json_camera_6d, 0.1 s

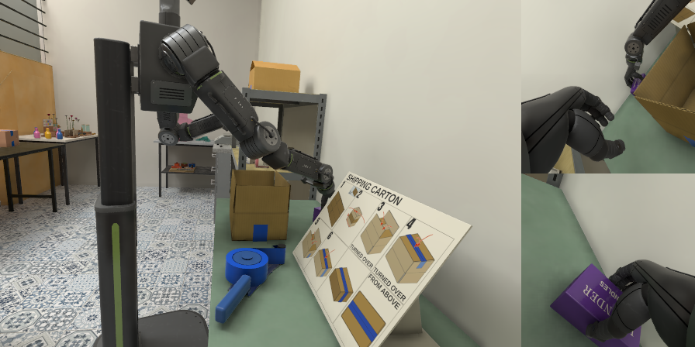R 268 158 1106, -7 98 19, 78 -7 62, 52, tips 13 5 105, 18 69 105, 4 69 105, -10 69 103, -23 68 92. L -23 -86 1229, 17 98 13, -96 13 25, 30, tips 13 -18 104, 18 -61 105, 4 -60 105, -10 -61 102, -23 -63 92. Base. Camera 1165, 6 -98 -20
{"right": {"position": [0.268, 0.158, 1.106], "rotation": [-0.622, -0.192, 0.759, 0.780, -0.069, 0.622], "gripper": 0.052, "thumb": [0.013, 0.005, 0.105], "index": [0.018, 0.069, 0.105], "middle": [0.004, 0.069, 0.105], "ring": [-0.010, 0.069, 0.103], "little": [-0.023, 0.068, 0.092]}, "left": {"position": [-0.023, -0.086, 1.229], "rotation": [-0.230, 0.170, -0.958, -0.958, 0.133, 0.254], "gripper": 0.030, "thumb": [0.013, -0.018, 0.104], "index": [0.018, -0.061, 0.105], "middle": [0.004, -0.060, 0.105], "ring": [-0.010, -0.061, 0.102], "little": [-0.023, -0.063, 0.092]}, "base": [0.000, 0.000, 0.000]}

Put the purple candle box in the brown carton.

{"right": {"position": [0.265, 0.086, 1.090], "rotation": [-0.656, -0.166, 0.736, 0.754, -0.112, 0.647], "gripper": 0.037, "thumb": [0.013, 0.020, 0.104], "index": [0.018, 0.061, 0.104], "middle": [0.004, 0.065, 0.104], "ring": [-0.010, 0.069, 0.102], "little": [-0.023, 0.068, 0.092]}, "left": {"position": [-0.023, -0.086, 1.228], "rotation": [-0.230, 0.171, -0.958, -0.958, 0.133, 0.254], "gripper": 0.030, "thumb": [0.013, -0.018, 0.104], "index": [0.018, -0.060, 0.106], "middle": [0.004, -0.060, 0.105], "ring": [-0.010, -0.061, 0.102], "little": [-0.023, -0.062, 0.092]}, "base": [0.000, 0.000, 0.000]}
